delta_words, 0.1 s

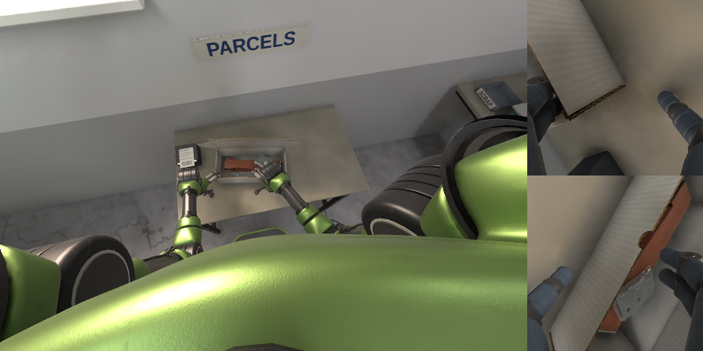R -19 923 333, -40 82 41, -57 -57 59, 88, tips 0 -53 146, 12 52 147, -12 52 146. L -256 965 331, 37 82 43, -53 57 -62, 88, tips 0 53 146, 12 -53 147, -12 -52 147. Base. Head -12 69. Camera 1814, 0 93 36, 100 0 0

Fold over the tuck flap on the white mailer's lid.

R right 0 open 1t500500500i500500500m500500500 L right 3 down 1 near 30 ccw 5 open 1t500500500i500501500m500500500 B500500500
